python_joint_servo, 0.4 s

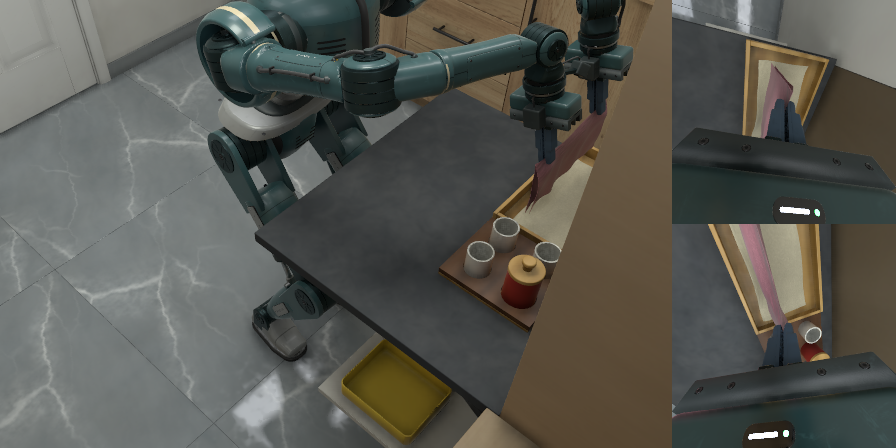R joints 107 0 -99 70 -87 82 -20, 534 63 169, 29 -1 -96, 96 0 29, 2. L joints 101 51 -89 98 86 -86 -43, 531 248 170, 28 0 -96, 96 0 28, 2. Torso joints 312. Base. Camera 889 -865 1001, -46 49 -74, 73 68 0
right.servo_j([1.868, -0.005, -1.727, 1.222, -1.512, 1.433, -0.350])
right.gripper.move(0.002)
left.servo_j([1.758, 0.882, -1.562, 1.709, 1.500, -1.509, -0.742])
left.gripper.move(0.002)
torso.move(0.312)
base.move(0.000, 0.000, 0.000)

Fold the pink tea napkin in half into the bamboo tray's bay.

right.servo_j([1.809, -0.136, -1.759, 0.844, -1.592, 1.338, -0.580])
right.gripper.move(0.004)
left.servo_j([1.735, 0.747, -1.588, 1.434, 1.411, -1.354, -0.859])
left.gripper.move(0.005)
torso.move(0.311)
